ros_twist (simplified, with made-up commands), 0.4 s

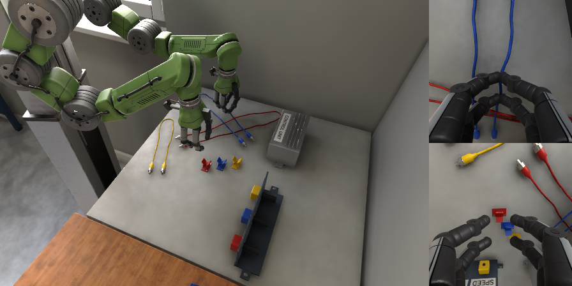R 385 -192 124, 12 1 -99, 36 93 5, 28, tips 18 -22 146, 18 22 146, -18 22 146, -18 -22 146. L 476 61 45, 3 -1 -100, 76 65 1, 0, tips 19 4 145, 18 -6 146, -18 -5 146, -18 5 146. Base. Camera 437 -804 773, 0 68 -73, 100 2 1

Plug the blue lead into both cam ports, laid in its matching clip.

right_twist: {linear: {x: -0.001, y: 0.000, z: 0.000}, angular: {x: 0.00, y: 0.00, z: 0.00}}
right_gripper: {position: 0.028}
right_thumb: {thumb_x: 0.000, thumb_y: 0.000, thumb_z: 0.000}
right_index: {index_x: 0.000, index_y: 0.000, index_z: 0.000}
right_middle: {middle_x: 0.000, middle_y: 0.000, middle_z: 0.000}
right_ring: {ring_x: 0.000, ring_y: 0.000, ring_z: 0.000}
left_twist: {linear: {x: -0.045, y: 0.051, z: 0.074}, angular: {x: -0.14, y: -0.47, z: 0.03}}
left_gripper: {position: 0.001}
left_thumb: {thumb_x: 0.000, thumb_y: 0.000, thumb_z: 0.000}
left_index: {index_x: 0.000, index_y: 0.000, index_z: 0.000}
left_middle: {middle_x: 0.000, middle_y: 0.000, middle_z: 0.000}
left_ring: {ring_x: 0.000, ring_y: 0.000, ring_z: 0.000}
cmd_vel: {linear: {x: 0.000, y: 0.000}, angular: {z: 0.000}}
